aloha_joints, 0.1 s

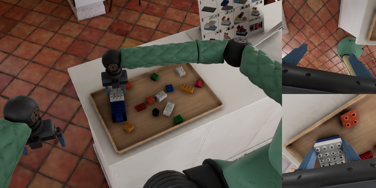R joints 74 2 -90 82 74 -87 86, 713 269 43, 0 0 -100, -10 -99 0, 63. L joints -53 70 61 137 86 -103 30, 405 559 230, 0 0 -100, 0 -100 0, 110. Torso joints 811. Base. Camera -48 360 1033, 58 -16 -80, -26 -97 1
[-0.932, 1.224, 1.069, 2.390, 1.503, -1.793, 0.517, 1.00, 1.289, 0.030, -1.571, 1.427, 1.292, -1.517, 1.505, 0.57, 0.811, 0.000, 0.000, 0.000]

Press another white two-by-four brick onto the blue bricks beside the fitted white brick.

[-0.930, 1.223, 1.072, 2.390, 1.505, -1.795, 0.518, 1.00, 1.288, 0.032, -1.569, 1.431, 1.291, -1.520, 1.515, 0.66, 0.810, 0.000, 0.000, 0.000]
